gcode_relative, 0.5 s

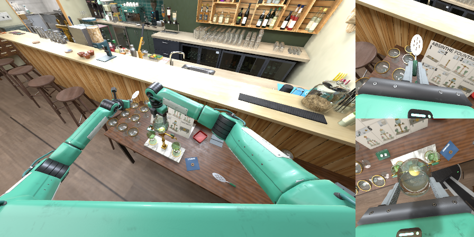R 626 123 374, 0 -1 -100, -57 -82 1, 75. L 801 363 368, 84 -15 -52, -17 -99 0, 11. Base. Camera 136 4 929, 67 1 -75, 1 -100 0

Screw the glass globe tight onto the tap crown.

T1 G91 G1 X-0.5 Y0.3 Z0.0 A0.0 B0.0 C0.0 S104.4
T2 G91 G1 X0.0 Y0.0 Z0.0 A0.0 B0.0 C0.0 S0.2
